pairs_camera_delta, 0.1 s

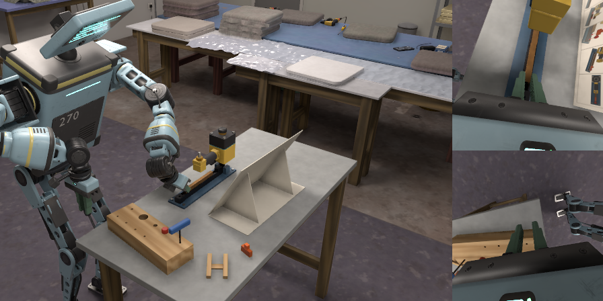R -452 186 1517, -2 87 49, -81 -30 50, 20. L -155 144 1792, 36 42 83, 82 28 -50, 12. Base. Camera 1042, 2 -88 -48

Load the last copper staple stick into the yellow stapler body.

R: position x=+0 y=+0 z=+0 | L: position x=+8 y=-6 z=+10 rotation rx=+0.1 ry=+0.0 rz=+0.0 grip=-4 | base forward=+0 left=+0 turn_left=+0.0
